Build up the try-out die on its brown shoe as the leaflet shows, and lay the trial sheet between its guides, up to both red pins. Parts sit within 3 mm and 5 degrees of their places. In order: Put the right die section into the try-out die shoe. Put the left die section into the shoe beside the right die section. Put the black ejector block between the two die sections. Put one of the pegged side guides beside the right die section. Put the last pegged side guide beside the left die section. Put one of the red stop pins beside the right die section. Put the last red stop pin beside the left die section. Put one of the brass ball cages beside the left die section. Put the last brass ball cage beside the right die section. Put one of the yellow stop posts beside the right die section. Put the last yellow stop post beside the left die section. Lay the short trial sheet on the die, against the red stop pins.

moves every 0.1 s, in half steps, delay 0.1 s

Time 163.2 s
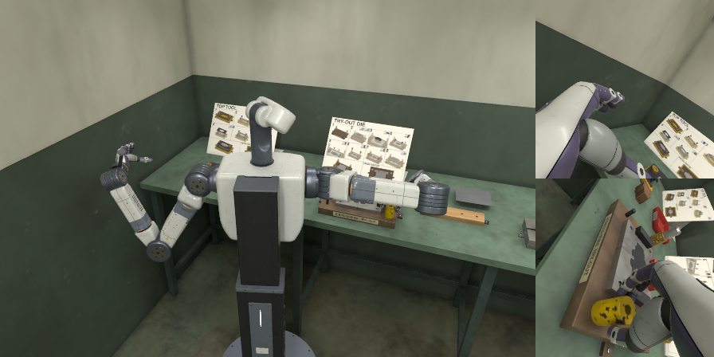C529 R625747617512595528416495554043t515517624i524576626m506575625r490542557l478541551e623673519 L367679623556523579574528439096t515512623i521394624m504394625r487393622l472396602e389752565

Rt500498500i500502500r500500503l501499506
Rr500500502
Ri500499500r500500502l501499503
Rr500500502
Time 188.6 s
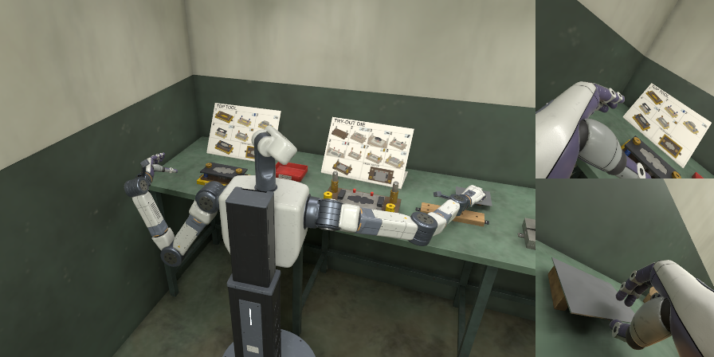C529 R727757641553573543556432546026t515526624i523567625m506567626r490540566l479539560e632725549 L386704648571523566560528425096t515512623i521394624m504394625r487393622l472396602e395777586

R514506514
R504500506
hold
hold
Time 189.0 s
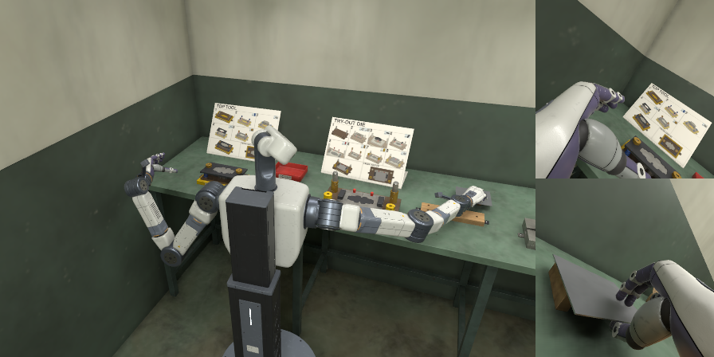C529 R729758644553573543556432546026t515526624i523567625m506567626r490540566l479539560e631727556 L386704648571524566560528425096t515512623i521394624m504394625r487393622l472396602e395777586

Rt500504500i500496500m500495500
hold
Rt500504500i500496500m500494500
Rt500499500i500496500m500494500
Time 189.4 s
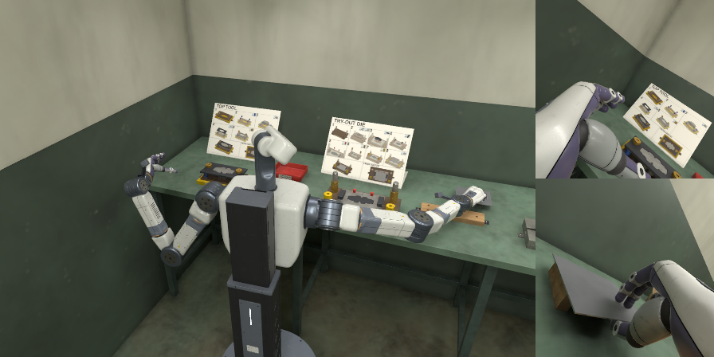C529 R729758644553573543556432546019t515529624i523564625m506562626r490540566l479539560e631727556 L386704648571524566560528425096t515512623i521394624m504394625r487393622l472396602e395777586

Rt500498500i500496500m500494500
Ri500495500m500494500
R500500500i500495500m500494500
Ri500495500m500499499
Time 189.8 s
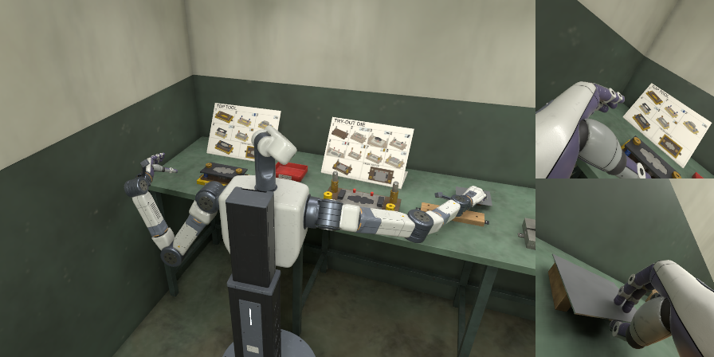C529 R729758644553573543556432546015t515526624i523558625m506556626r490540566l479539560e631727556 L386704648571523566560528425096t515512623i521394624m504394625r487393622l472396602e395777586

Ri500495500
Ri500495500
Rt501507499i500498499m500497499
Rt501509498i499497498m500496498r500500498l500500498
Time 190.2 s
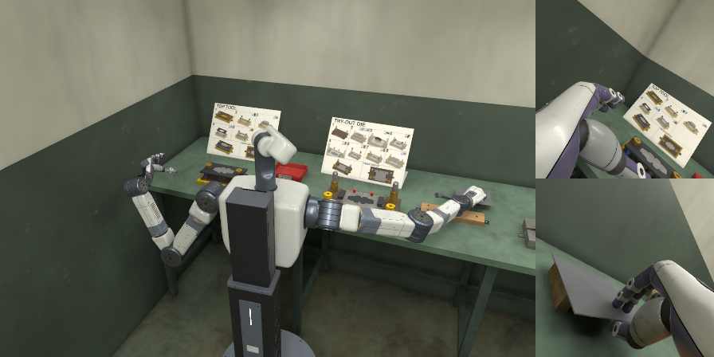C529 R729758644553573543556432546013t515527624i524554626m506556625r490540566l479539560e631727556 L386704648571523566560528425096t515512623i521394624m504394625r487393622l472396602e395777586

R500498500t501509498i499497498m500495499
R500484500t501509498i499497499m500494498r500500497l500500498
R501464498t500510498r500500497l500501498
R498450495499500502500t500511497i500497499m499494497l501501498
R496446494t500511497i500497499m499493497r500501498l501501498
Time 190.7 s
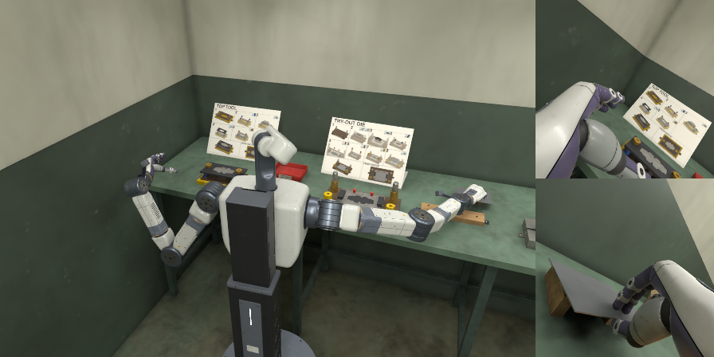C529 R729753644553573543556431546005t515532624i523551624m507554625r490540562l478540557e633722554 L386704648571523566560528425096t515512623i521394624m504394625r487393622l472396602e395777586

R497444490499500504500t501509498i499496499m499493497r500501498l500500498e510438480
R496444488498500506500t501509498i499496499m499493497r500501498l500500498
R496444483496500505500t501510497i499496499m499493497
R493448484496500505500t501512497i499496499m500492497
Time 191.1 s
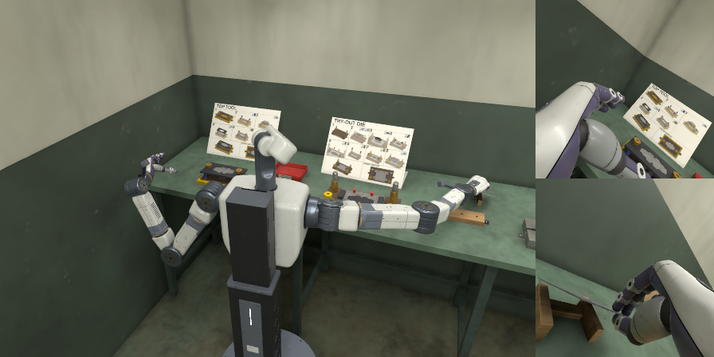C529 R728741642551575542558434547000t515535623i523548624m506551624r490541560l479540554e634709549 L386704648571524566560528425096t515512623i521394624m504394625r487393622l472396602e396777586

R493446484496500505500t501513496i499496499
R492444482496500505500t501514495i499494498m499492496r500500499
R491430484496500505500t500516495i498492497m498491496
R486416486497498503500t500517494i498491496m499491495
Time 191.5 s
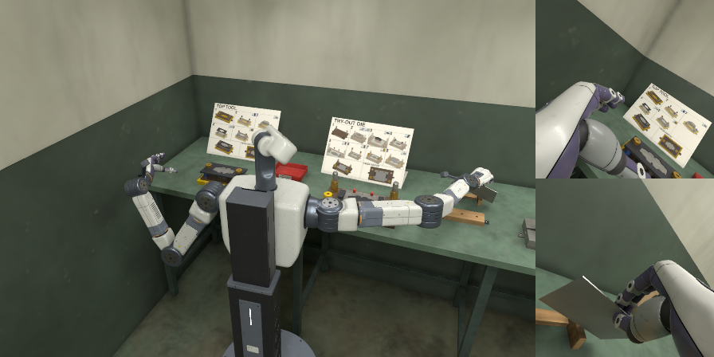C529 R727730638549578540560437549000t515537623i523549625m505549624r490541559l479540554e634702545 L386704648571524566560528425096t515512623i521394624m504394625r487393622l472396602e396777586

R460418493497492501500m500490495l500501499
R432428497499488497500t501519493i498490496m500489494r499501499
R413444496500486496500t501520492m497489494
R405452495500484496500
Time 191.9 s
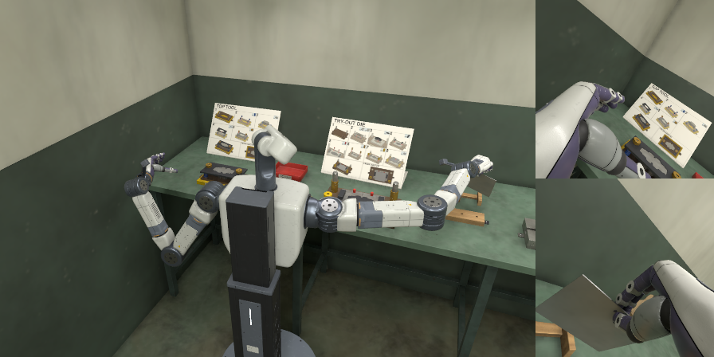C529 R717714636547578541557438554000t515537624i524548625m506548625r490542559l478541553e633702534 L386704648571524566560528425096t515512623i521394624m504394625r487393622l472396602e396777586

R401458496498484495500t501522490i496490495m498488492r500501499l500500499
R400462497498484495500t501523490
R397464499499482497500t502524490i497489495m497487492r500500498
R400466497499482497500t502525489i498487494m497487492r500500499
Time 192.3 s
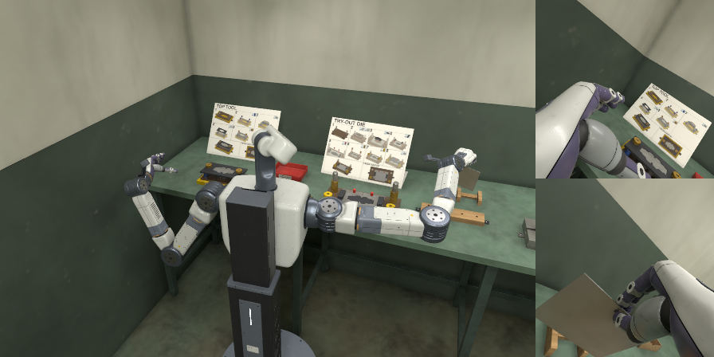C529 R699707635546577544549437560000t515537623i521549625m508548624r490543558l478541552e632704526 L386704648571524566560528425096t515512623i521394624m504394625r487393622l472396602e396777586

R398468497498482495500e492522471 Le498500499
R396472496498482495500
R400478497500482496500
R413492498499484497500t502526488i496489494m498486490r500501499l500501499
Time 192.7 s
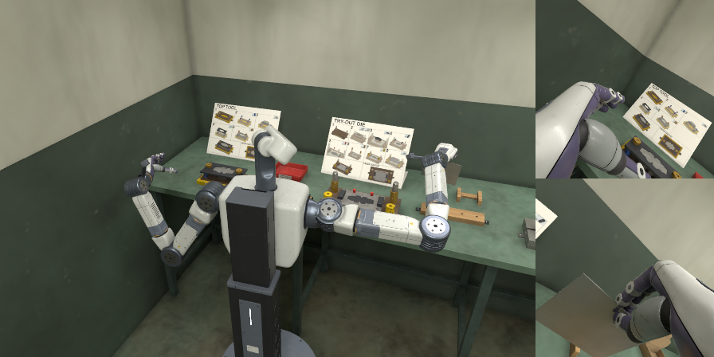C529 R677700635542576549539436566000t515537623i524548625m506548625r490543557l478541552e630708519 L386704648571524566560528425096t515512623i521394624m504394625r487393622l472396602e395777586

R436506499498490499500
R463518501500494500500
R485516500
R496506500500498500500
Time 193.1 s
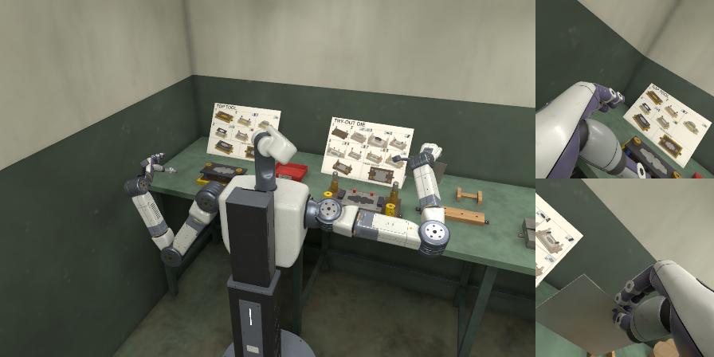C529 R663701634540576552532436570000t515537623i525548624m507548624r490543556l478542551e629711516 L386704648571524566560528425096t515512623i521394624m504394625r487393622l472396602e395777586

hold
hold
hold
R499498504
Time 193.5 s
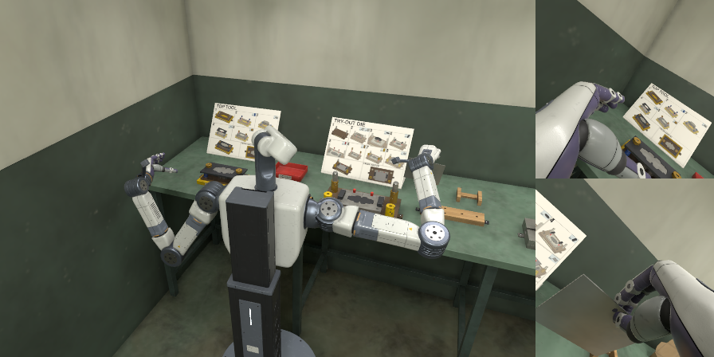C529 R662702634539576552532436570000t515537623i525548624m507549624r490543556l478542551e628711515 L386704648571524566560528425096t515512623i521394624m504394625r487393622l472396602e395777586

R499498508i495490496 B498500499
R499498514 B496500497
R500498517500498500500 B494501496
R498498523t502525489i496487494 B493501495
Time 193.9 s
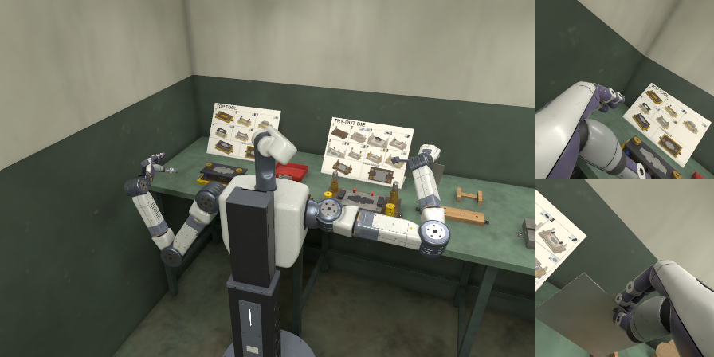C529 R663702635539576552532436570000t515538623i523549625m507548624r490543556l478542551e628709515 L386704647572524566560528425096t515512623i521394624m504394625r487393622l472396602e395777585

R497498531501498498500 B492500494
R498500533500498500500 B491501493
R499500538500496500500 B490501492
R495496543 B488501491
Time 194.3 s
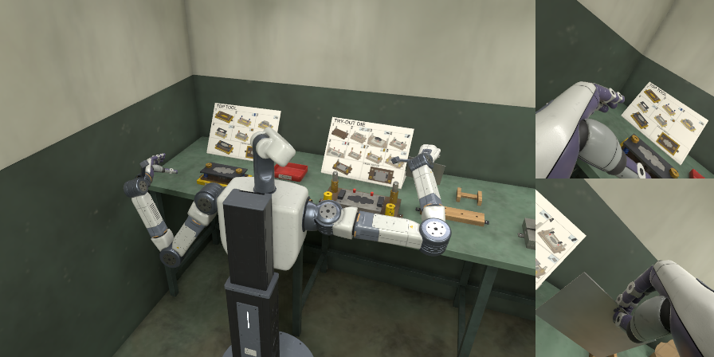C529 R663702635539576551532436570000t515538623i522549625m507548624r490543556l478542551e628706514 L387704646573524564558528424096t515512623i521394624m504394625r487393622l472396602e395777583

R496496545503496499500 B487501490
R497498552502496501500 B486501490
R496498554500496500500 B485501489
R495498558501496498500 B485500488
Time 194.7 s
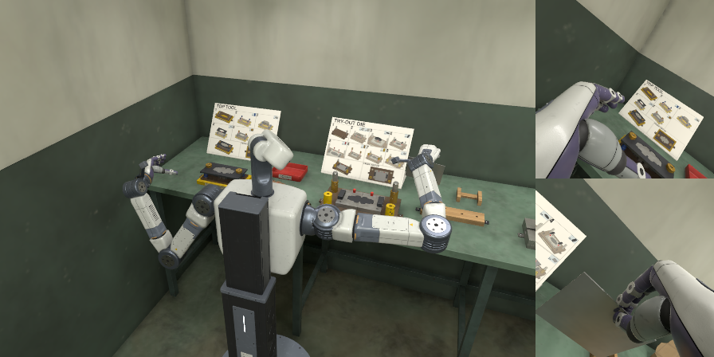C529 R663702635539576552532436570000t515538623i522549625m507548624r490543556l478542551e628701513 L387704644575524562556528422096t515512623i521394624m504394625r487393622l472396602e394777581

R495498559501494498500 B484500488
R496498560500494500500 B484501488
R494496561502496501500e505472552 B483501488
R492496562502496501500 B483500487
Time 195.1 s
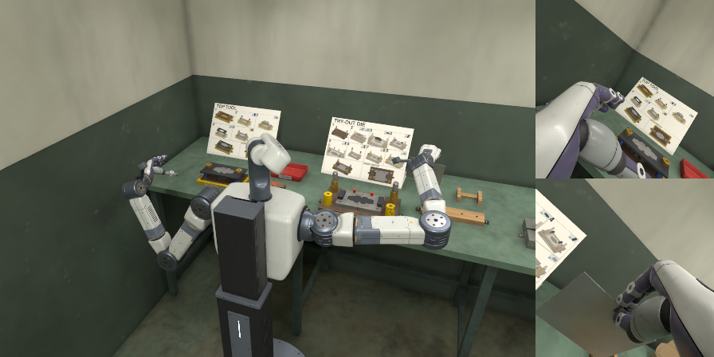C529 R663702635539576552532436570000t515538623i522549625m507548624r490543556l478542551e626696512 L389704641577524559553528420096t515512623i521394624m504394625r487393622l472396602e393777578

R493498562500494500500 B483500487
R496502561500494500500 B483500487
R494498562 B484500488
R493496560500496498500 B484500488
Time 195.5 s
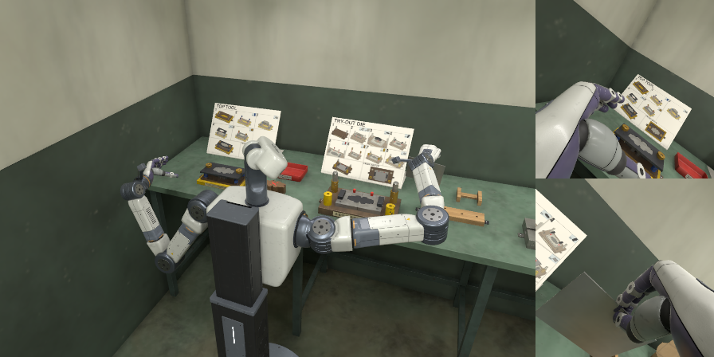C529 R663702635539576552532436570000t515538623i522549625m507548624r490543556l478542551e624693512 L390704638579524557550528418096t515512623i521394624m504394625r487393622l472396602e392777575

R492496560500494498500 B484499488
R493498554t501525489i497488494m498485490 B485499489
R494498552502496500500 B486500489
R493498550e494484548 B487499490
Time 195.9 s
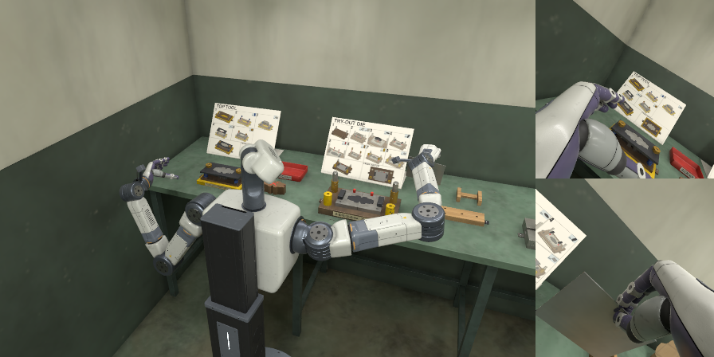C529 R663702635539576552532436570000t515538623i521549625m506548624r490543556l478542551e621691513 L392704635581524554547528417096t515512623i521394624m504394625r487393622l472396602e391777572

R493498545500496500500i500484492m499487491e493486542 B488499491
R494498540e494490540 B489500492
R495498536500498500500 B490499493
R494498531500498498500t500525489i498488494 B492499494
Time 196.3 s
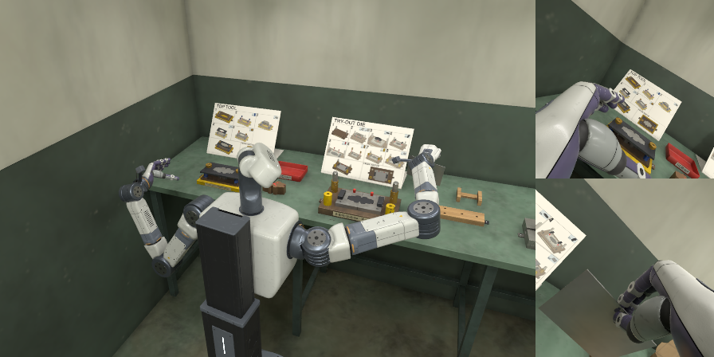C529 R663702635539576552532436570000t515537623i521549625m506547624r490543556l478542551e617688513 L393704632582524552545528415096t515512623i521394624m504394625r487393622l472396602e391777570

R497498526 B493500494
R498498522502498500500 B494499495
R497496516i499485493m499486491 B496499497
R499498508 B498500498
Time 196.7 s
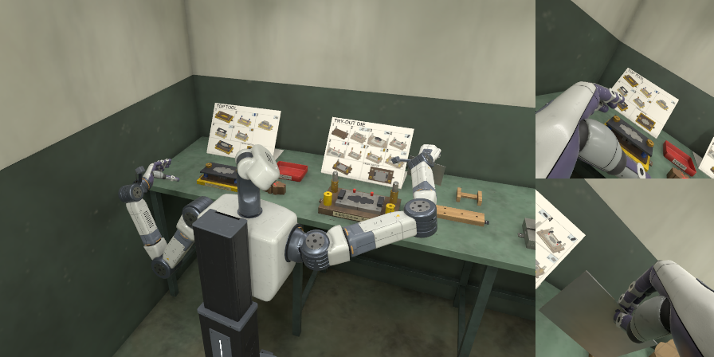C529 R663702635539576552532436570000t514538623i519549625m506547624r490543556l478542551e615687514 L394704631583524550544528414096t515512623i521394624m504394625r487393622l472396602e391777568

Ri499487494
Rt500525489i497493497
Ri497496498
hold
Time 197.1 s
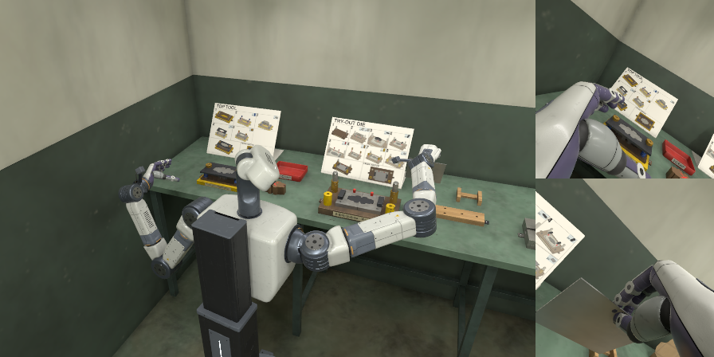C529 R663702636539576552532436569000t514537623i525547624m506548624r490543556l478542551e615687514 L394704631583524550543528414096t515512623i521394624m504394625r487393622l472396602e391777568

Ri497491496m499485490
R500498500
hold
hold
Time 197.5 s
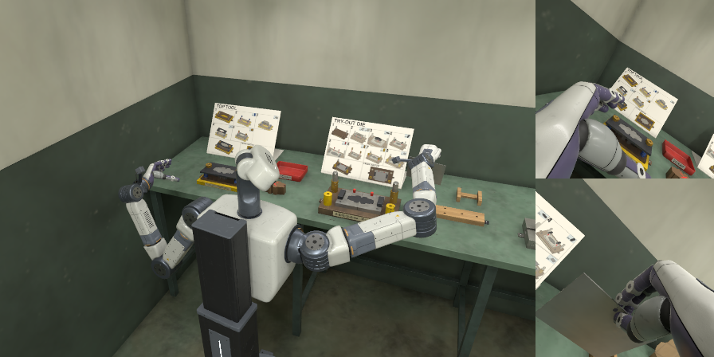C529 R663702635539576552532436569000t514538623i524549625m506548624r490543556l478542551e615687514 L394704631583524550543528414096t515512623i521394624m504394625r487393622l472396602e391777568

hold
R488482498500498500500
R472464497500496498500
R442458496499490496500
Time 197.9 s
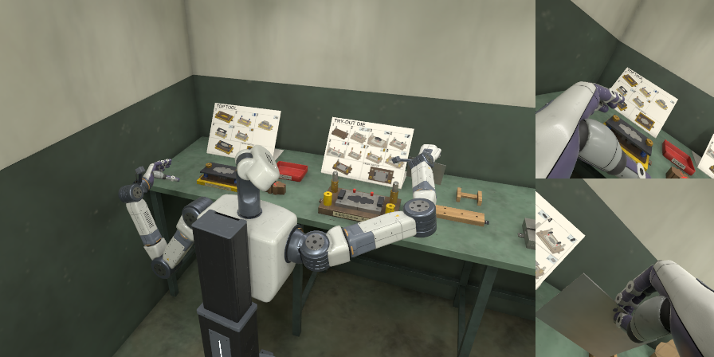C529 R663701635539576552532436570000t514538623i524549625m506548624r490543556l478542551e614687514 L394704631583524550543528414096t515512623i521394624m504394625r487393622l472396602e391777568

R414466496499486496500
R393478494497482495500
R388486493497482495500e501490472
R386494493497480495500e500490476
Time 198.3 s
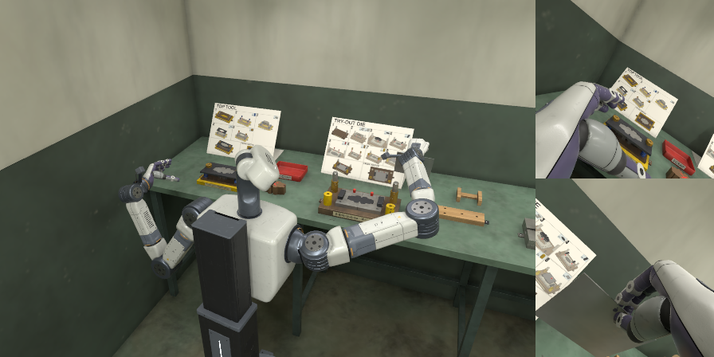C529 R643694634536575555522436574000t514538623i524549625m506548624r490543556l478542551e615684507 L394704631583524550543528414096t515512623i521394624m504394625r487393622l472396602e391777568

R390500494499480496500e501496482
R390508494499480496500e502502490
R392516494497482495500e501502494
R393536494497482495500e502508498
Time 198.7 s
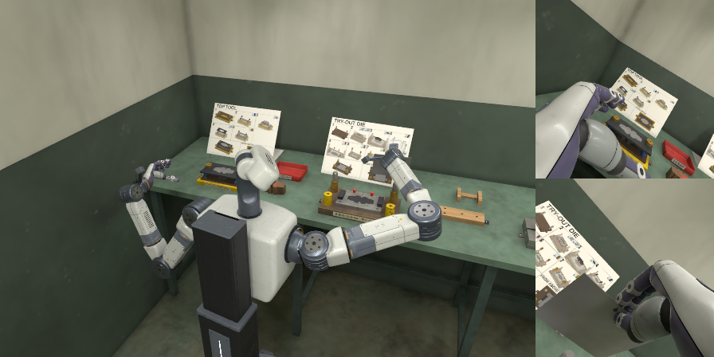C529 R622694633531575559510436576000t514538623i524549625m506548624r490543556l478542551e615684505 L394704631583524550543528414096t515512623i521394624m504394625r487393622l472396602e391777568

R403550496497484495500
R428570496499488496500
R450582498498490498500
R476574498
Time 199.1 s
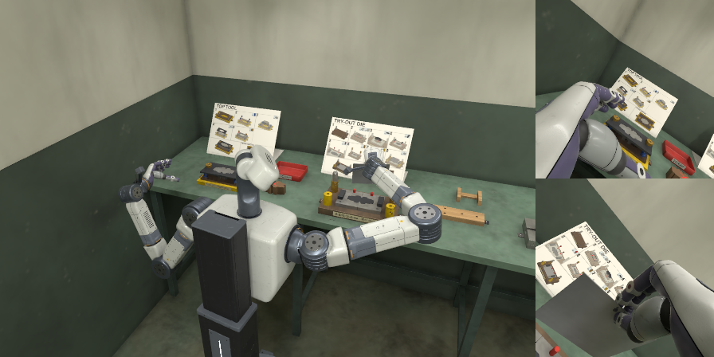C529 R601707632528575560499438578000t514538623i524549625m506548624r490543556l478542551e616690506 L394704631583523550543528414096t515512623i521394624m504394625r487393622l472396602e391777568

R490552498
R496526499
hold
hold
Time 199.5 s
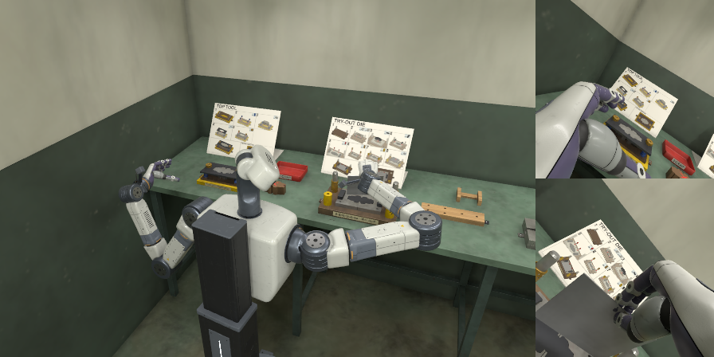C529 R599717632527575560497438578000t514538623i524549625m506548624r490543556l478542551e617694506 L394704631583524550543528414096t515512623i521394624m504394625r487393622l472396602e391777568

hold
R503504507502494502500t502524489i497490495m499484489
R504510513501488506500
R504516511501488506500
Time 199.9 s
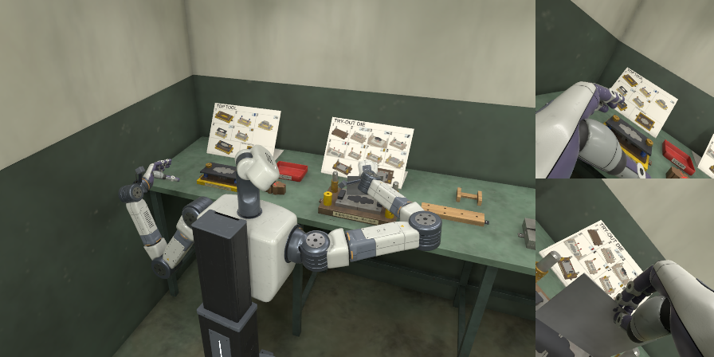C529 R599717633524575561496438578000t514537623i525548625m506548624r490543556l478542551e617695506 L394704631583523550543528414096t515512623i521394624m504394625r487393622l472396602e391777568

R501516506i496491496
R497518504500502502500
R496516501500510500500e501508508
R489510502500520500500e499506518
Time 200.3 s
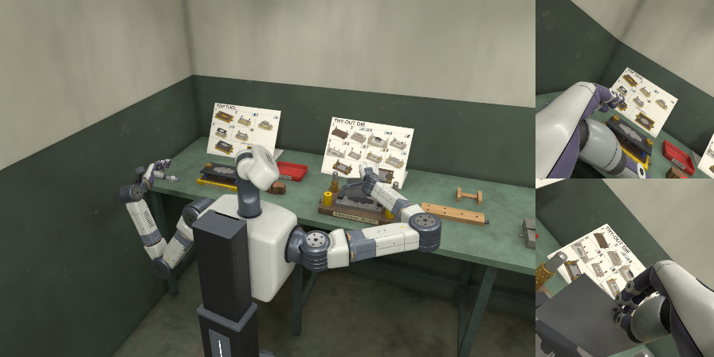C529 R599721635520576562496438578000t515538623i524549625m505548624r490543556l478542551e617697507 L394704631583524550543528414096t515512623i521394624m504394625r487393622l472396602e391777568

R485506504500530500500e496508534
R483504505500536500500e492504549
R483506503502536498500
R483512493502530498500
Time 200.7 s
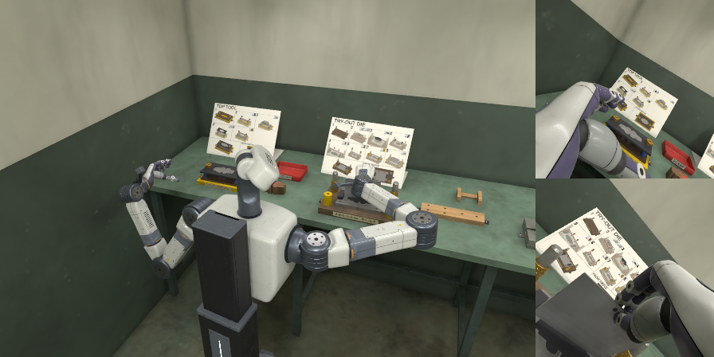C529 R597723635531576557511438578000t515538623i524549625m505548624r490543556l478542551e616698514 L394704631583524550543528414096t515512623i521394624m504394625r487393622l472396602e391777568

R483522479504522501500
R485532469506516501500
R486542465506512501500
R487550469506510503500
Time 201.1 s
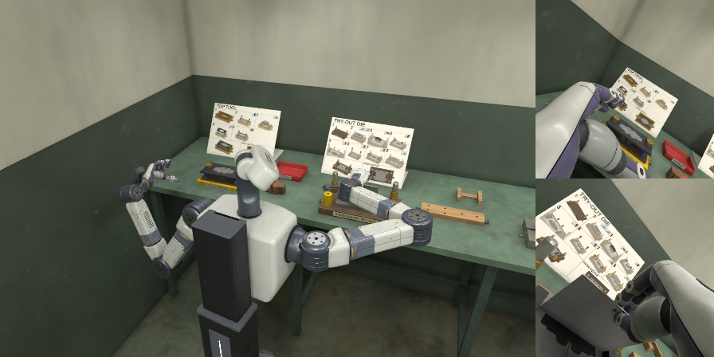C529 R594727631541574553524435572000t515538623i524549625m505548624r490543556l478542551e615701518 L394704631583523550543528414096t515512623i521394624m504394625r487393622l472396602e391777568

R490554476508510503500e502526500
R493558483507508505500
R494558489507508505500
R499554494507506505500t502528488m499486491
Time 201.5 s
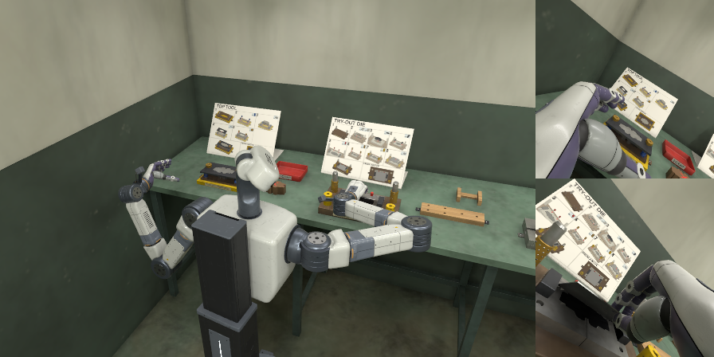C529 R591739625543572555531432566000t514535624i524547624m505547623r490543556l478542551e615709519 L394704631583523550543528414096t515512623i521394624m504394625r487393622l472396602e390777568

R500546498505504505500
R502530500t502530487i497494497m499486491
R500514502497500504500
R501506504
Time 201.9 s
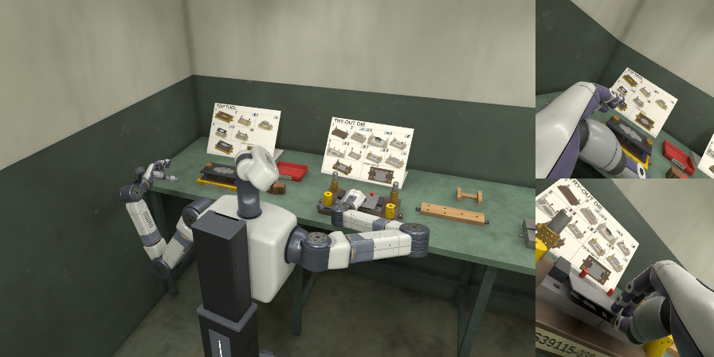C529 R591746625543570557534429562000t515532625i523547624m506548623r490543556l478542551e615714519 L394704630583523550543528414096t515512623i521394624m504394625r487393622l472396602e390777568

hold
R501506504t501530488i499495498m499487493
R503512505t500525490i500497499m499489494
R505520507498500502500t499522492i500499500m499491496
R507524509t499520493i501500500m499492496
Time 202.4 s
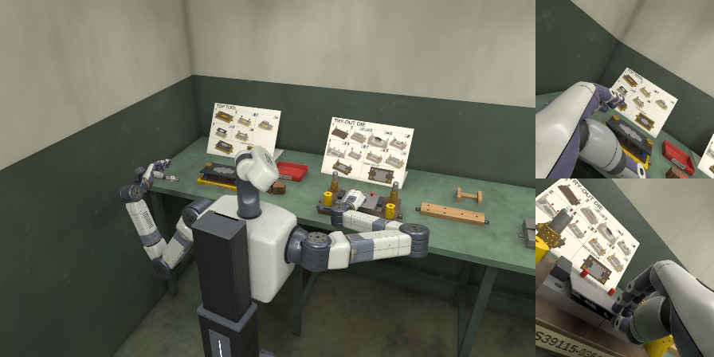C529 R591746625543570557534429562001t514532625i523547624m506548623r490543556l478542551e615714519 L394704630583523550543528414096t515512623i521394624m504394625r487393622l472396602e390777568

R505524509500500500500t499519494m499492497
R505518507t499518494i500501500m500494497e497502508
R503512507m502495498
R503506507t499518494
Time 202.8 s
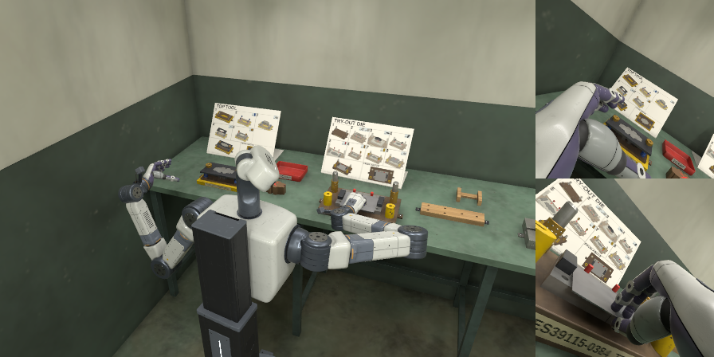C529 R592751626543569557534428561004t514530625i524549625m505549624r490543556l478542551e614716521 L394704631583523550543528414096t515512623i521394624m504394625r487393622l472396602e391777568

Rt499517495
Rt498517495
Rt498517495
hold
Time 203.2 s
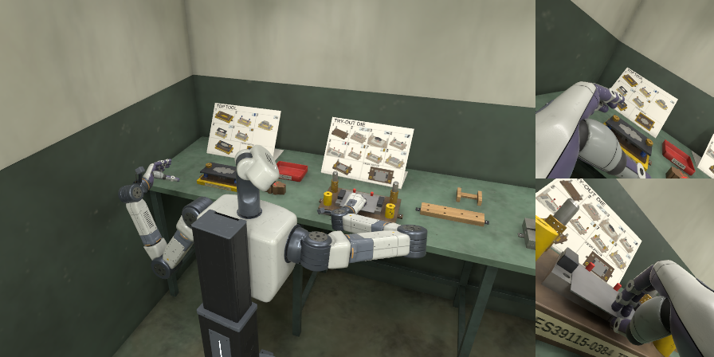C529 R592752627543570557534429561005t514529625i523550625m507550624r490543556l478542551e614716521 L394704631583523550543528414096t515512623i521394624m504394625r487393622l472396602e391777568

hold
Rt499508498m499497499
Rt500499500i500500501m500499500
Rt500498500i500502500m500502500
Rt500496500i501506500m501505500
Rt500494499i500510499m501514500r500499502l500499501
Rt501495499i500514500m500512501r500498506l501498505
R500500500t501497499i500510500m499508501r500499504l501499503
